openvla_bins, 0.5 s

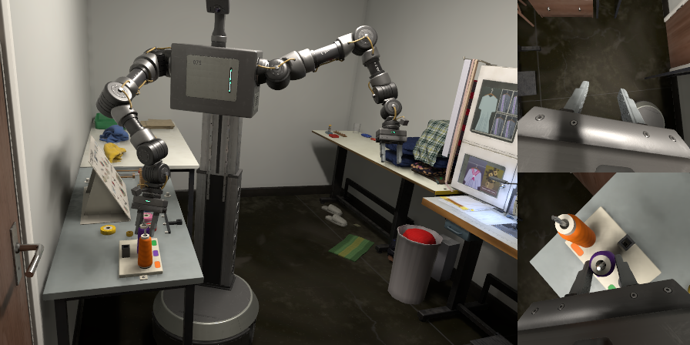R -392 205 1358, -16 98 -11, -98 -14 17, 40. L 526 -50 1572, -6 98 -20, -100 -7 -5, 53. Base. Camera 750, 9 -95 -31

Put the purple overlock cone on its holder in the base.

128 128 129 128 128 128 124 128 128 128 128 128 128 124 128 128 128
